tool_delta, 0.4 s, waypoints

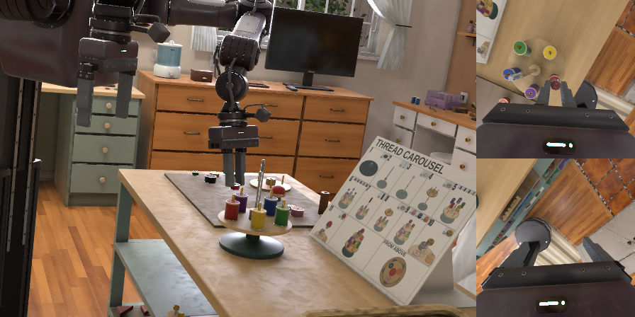R -193 203 1107, -1 100 0, -33 0 -94, 110. L 42 383 1485, 15 98 -16, -74 0 -67, 20. Base. Camera 542, 3 22 98, 99 -13 0

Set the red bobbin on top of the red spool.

R500500500500500500500 L495499514500500500480 B500500500
